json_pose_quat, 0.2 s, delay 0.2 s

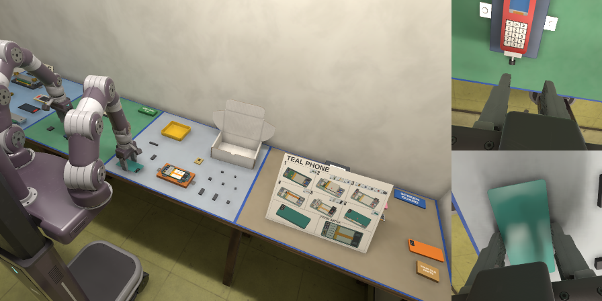R 382 -59 17, 0 0 -100, 100 1 0, 58. L 398 314 135, 0 0 -100, 0 -100 0, 40. Base. Camera -344 -814 1008, 70 25 -67, 40 -91 8
{"right": {"position": [0.382, -0.059, 0.017], "rotation": [0.001, 0.704, 0.710, -0.001], "gripper": 0.058}, "left": {"position": [0.398, 0.314, 0.135], "rotation": [0.002, 1.000, 0.002, -0.002], "gripper": 0.040}, "base": [0.000, 0.000, 0.000]}

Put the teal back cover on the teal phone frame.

{"right": {"position": [0.382, -0.063, 0.040], "rotation": [-0.003, 0.806, 0.592, 0.000], "gripper": 0.056}, "left": {"position": [0.398, 0.315, 0.135], "rotation": [0.001, 1.000, 0.002, -0.002]}}
